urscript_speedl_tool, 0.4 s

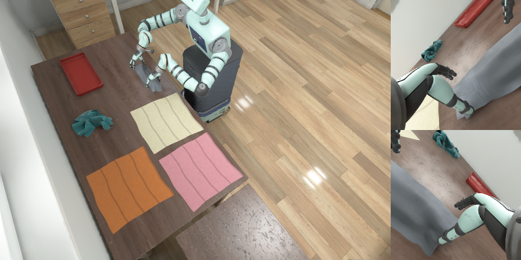R -350 1123 1158, 3 100 -4, -83 0 -56, 77, tips 13 -6 105, 17 81 107, 3 85 106. L -227 1123 999, -3 100 5, 83 0 56, 78, tips 13 6 104, 18 -85 105, 3 -85 105. Base. Camera 1965, 4 87 50, 100 -5 0

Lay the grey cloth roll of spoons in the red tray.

speedl(in_tool([0.000, 0.001, 0.047, 0.00, 0.00, 0.00]), a=5) # right
rq_move(10) # right
set_thumb([0.000, 0.000, 0.000]) # right
set_index([0.000, 0.000, 0.000]) # right
set_middle([0.000, 0.000, 0.000]) # right
speedl(in_tool([-0.003, 0.001, 0.047, 0.00, 0.00, 0.00]), a=5) # left
rq_move(9) # left
set_thumb([0.000, 0.000, 0.000]) # left
set_index([0.000, 0.000, 0.000]) # left
set_middle([0.000, 0.000, 0.000]) # left
set_base([0.000, 0.000, 0.000])
